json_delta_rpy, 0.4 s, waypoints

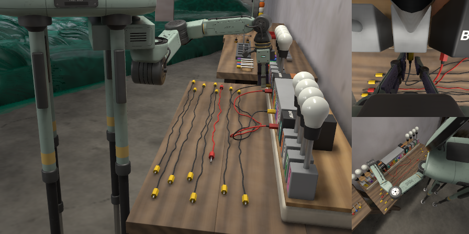R 737 103 99, 11 -4 -99, -41 -91 0, 21. Base. Camera -55 -1389 588, 25 90 -37, 97 -26 2

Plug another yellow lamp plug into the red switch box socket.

{"arm": {"position": {"x": -3.5, "y": -0.6, "z": 19.2}}}
